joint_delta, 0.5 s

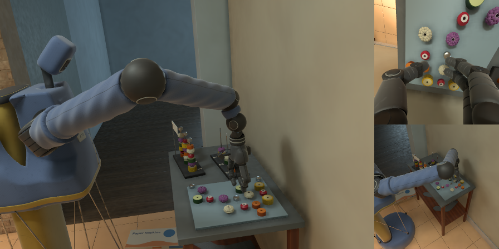R joints 120 36 -129 100 -66 19 51, 805 -276 107, 1 0 -100, -15 99 0, 37, tips 0 -30 176, 15 29 178, -15 29 178. Torso joints 612. Base. Camera 556 -1371 736, 5 95 -31, 99 -8 -9

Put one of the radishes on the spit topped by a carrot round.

R473532517480471484451501t500500500i500500500m500500500 T501
